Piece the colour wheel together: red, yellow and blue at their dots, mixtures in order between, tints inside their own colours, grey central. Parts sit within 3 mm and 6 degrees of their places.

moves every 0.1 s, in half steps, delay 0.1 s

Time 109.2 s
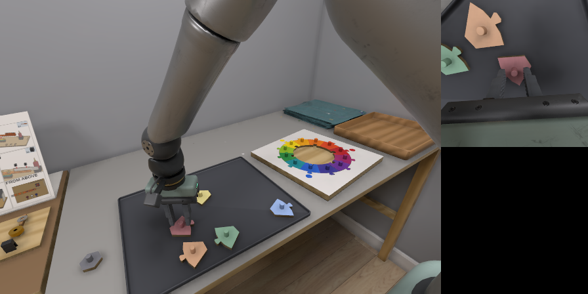C528 R464607345500600500400500505024e517483311

hold
R500504500
R500500500500500500476
hold
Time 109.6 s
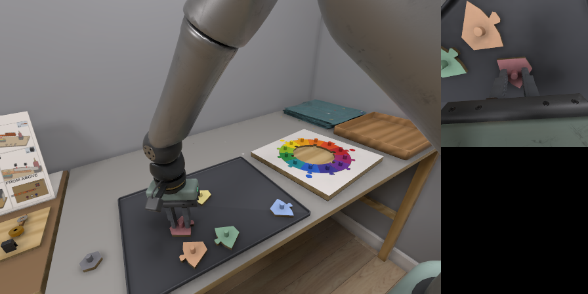C528 R464609345500600500400500505011e516484312

hold
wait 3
R504482502
R508464506500502500500
R529448519
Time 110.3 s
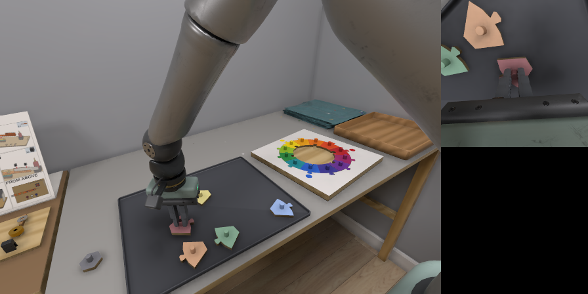C528 R464606345500600500400500505011e517483311

R552444532500502500500
R573456543498504499500
R584476553498506499500
R589492557500508500500
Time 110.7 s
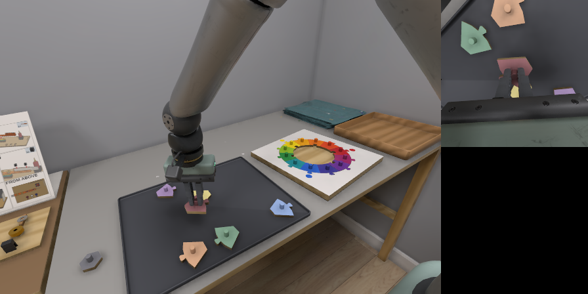C528 R477596353500600500400500508011e527476311

R592498556500508500500
R592500556501508498500
R592500556501508498500
R590500555500508500500
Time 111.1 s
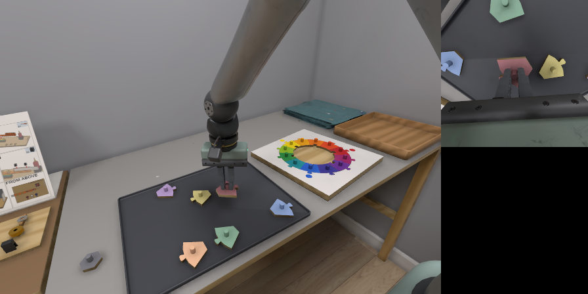C528 R497596365500600500401500514011e536473315

R592500556500510500500
R589500557501510498500
R589500557501510498500
R592500556500510500500
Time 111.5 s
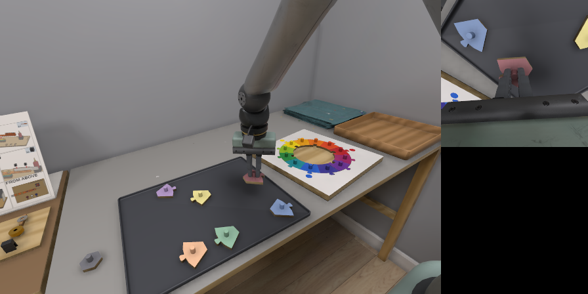C528 R517596377500600500402500521011e544472320

R592500556500510500500
R590500555501510498500
R589500557501510498500
R591500557500510500500
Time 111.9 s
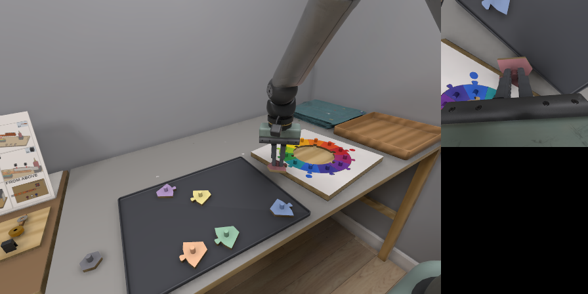C528 R537596389501600500404501528011e552473326

R590500555500510500500
R590500555500508500500
R590500555500508500500
R592500556501508498500
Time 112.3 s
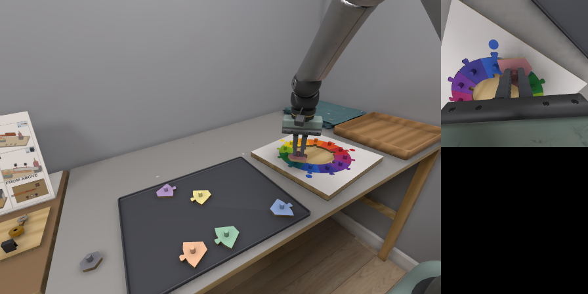C528 R557596401500600500406501535011e559476334

R591500557503508499500
R589502557502508501500
R588508554500506500500
R578518548500504500500
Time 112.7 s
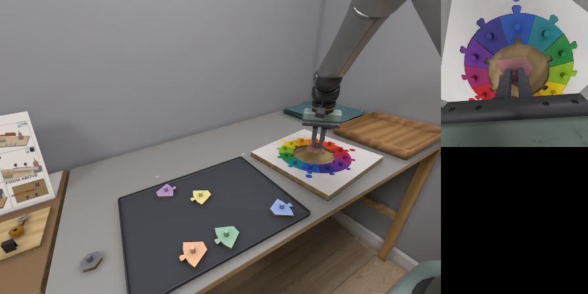C528 R577596414500600500409500541011e567481341

R564528540500504500500
R541530526
R519528512
R506516502
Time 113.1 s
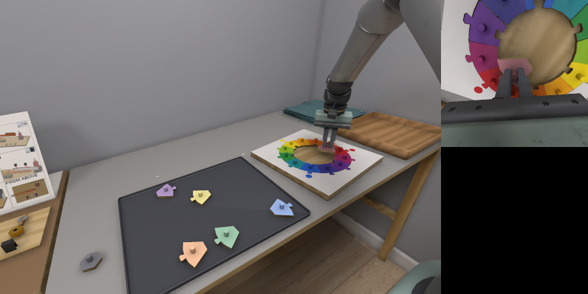C528 R589602421500600499409501542011e574489349

hold
hold
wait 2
R500506500
R499510502
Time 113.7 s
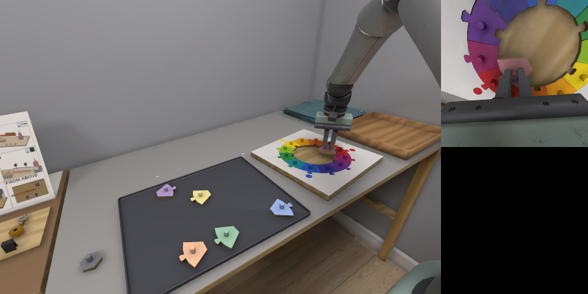C528 R589603421501600500409501542011e574490350

R499512502
R498512499
R500512500
R502510501
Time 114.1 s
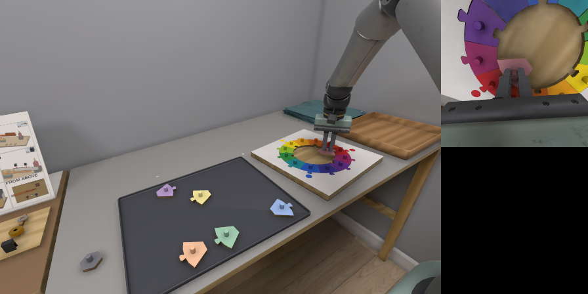C528 R589606421501600500409501542011e574491351

R502506501
hold
hold
R500502500500500500521
hold
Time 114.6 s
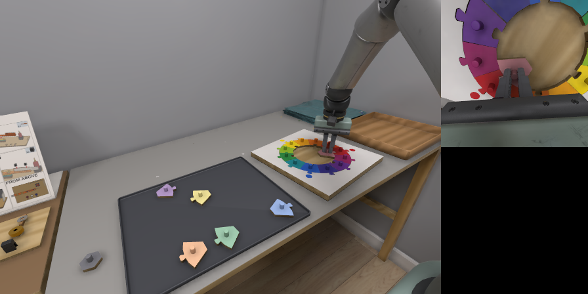C528 R589607421501600500409501542011e575492352

hold
hold
R498490499
R495472496e504482486
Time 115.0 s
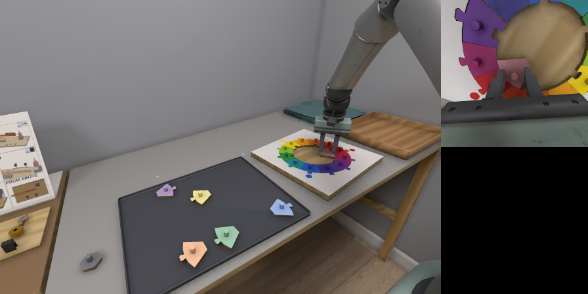C528 R589607421501600500409501542032e575492352

R481458483500496500500
R458450465500492500500
R435458447500488500500
R424474438500484500500
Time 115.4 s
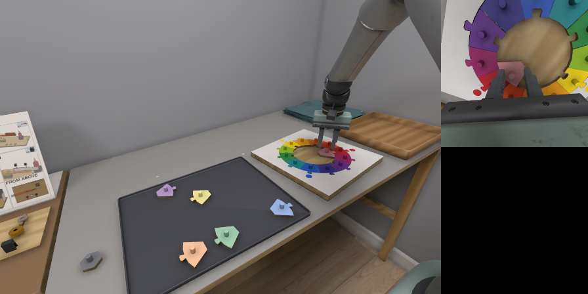C528 R585599417501600500408500540032e573485346

R419490434498482499500
R418498431498480499500
R418500431500476500500
R417500433499474502500
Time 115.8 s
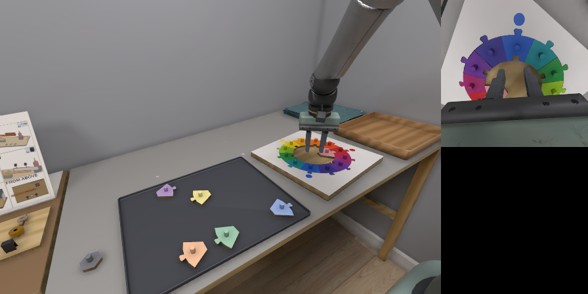C528 R567596403501600500404501527032e566476336

R416500432499474502500
R416500430500472500500
R418498431500472500500
R417500433498472499500
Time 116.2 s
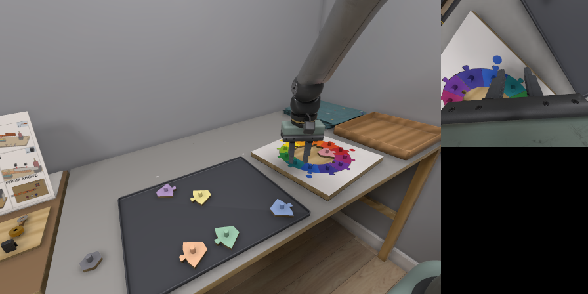C528 R549596388501600501400500507032e560471327

R418500431498470499500
R416500430499470502500
R418500431499470502500
R417500433500470500500
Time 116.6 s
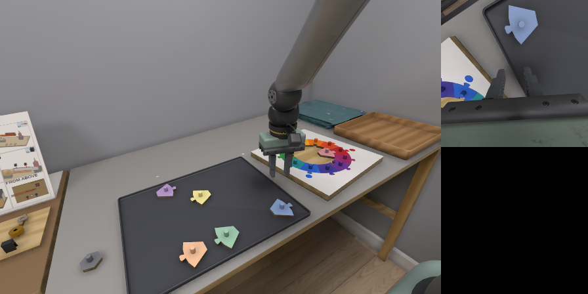C528 R530596373500600501401500484032e555468319

R416500432500470500500
R417500433497472501500
R418500431497472501500
R416500430500474500500
